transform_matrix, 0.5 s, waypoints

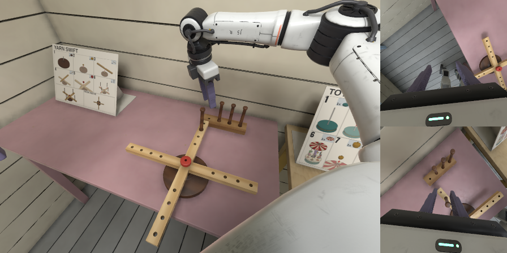R 533 -348 1022, -3 -25 -97, -99 16 -1, 42. L 450 220 1140, 0 0 -100, 29 -96 0, 80. Base. Head -30 45. Camera 140 -40 1379, 61 -35 -71, -50 -87 0
right matrix: -0.155 -0.987 -0.029 0.533 -0.954 0.158 -0.254 -0.348 0.256 -0.012 -0.967 1.022; gripper: 0.042
left matrix: 0.956 0.294 -0.004 0.450 0.294 -0.956 0.000 0.220 -0.004 -0.001 -1.000 1.140; gripper: 0.080
base: 0.000 0.000 0.000
head: -0.519 0.786

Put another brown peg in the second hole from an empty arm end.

right matrix: -0.318 -0.945 -0.078 0.567 -0.913 0.327 -0.243 -0.443 0.255 -0.006 -0.967 0.977
left matrix: 0.956 0.294 -0.004 0.450 0.294 -0.956 0.001 0.219 -0.004 -0.002 -1.000 1.140
head: -0.517 0.786
